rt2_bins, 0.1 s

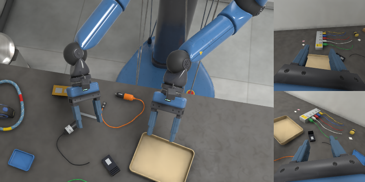R 491 -279 163, 84 26 -49, 45 -83 33, 60. L 530 -46 228, 89 -15 -42, -24 -95 -18, 60. Base. Camera 789 -101 1240, -36 -3 -93, -9 100 0

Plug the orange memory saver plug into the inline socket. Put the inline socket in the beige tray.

0 133 124 131 133 119 119 92 122 125 124 128 120 118 92 128 128 128
